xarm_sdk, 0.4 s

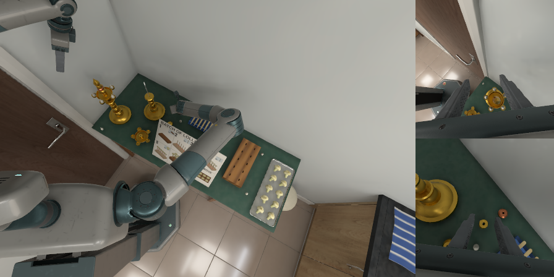R 681 -315 85, 48 13 -87, 25 -97 0, 47. L 629 131 568, -11 49 -87, 97 23 0, 71. Base. Camera 51 -370 1227, 33 -10 -94, -6 -99 9
right.set_servo_cartesian([680.8, -314.7, 85.3, -179.9, -29.9, 14.6])
right.set_gripper_position(313)
left.set_servo_cartesian([629.0, 130.7, 568.0, 179.8, -30.1, 103.3])
left.set_gripper_position(468)
base.move(0.0, 0.0, 0.0)

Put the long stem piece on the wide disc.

right.set_servo_cartesian([680.1, -314.2, 40.1, -179.9, -29.9, 14.6])
left.set_servo_cartesian([629.2, 130.7, 568.0, 179.8, -30.1, 103.3])
